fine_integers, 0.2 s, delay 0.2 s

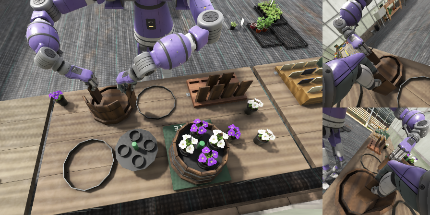R 425 -278 189, 0 4 -100, -1 100 4, 7, tips 15 36 124, 21 58 126, 4 58 126, -12 56 122. L 458 -75 214, 0 -2 -100, 21 98 -2, 7, tips 15 -36 124, 21 -58 126, 5 -57 125, -13 -56 121. Base. Camera 932 120 838, -51 -5 -86, -5 100 -3
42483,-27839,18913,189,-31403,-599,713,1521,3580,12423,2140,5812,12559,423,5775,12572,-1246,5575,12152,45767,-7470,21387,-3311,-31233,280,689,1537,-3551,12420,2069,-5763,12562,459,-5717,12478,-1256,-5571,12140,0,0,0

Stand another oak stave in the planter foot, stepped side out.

43036,-33375,17793,3415,-31196,-677,0,1370,5283,11819,2061,4748,12181,432,5551,12495,-1200,5209,11997,45384,-11199,18034,-6731,-30684,422,0,1495,-5298,11754,2011,-4531,12090,472,-5363,12327,-1229,-5364,12057,2,-5,1
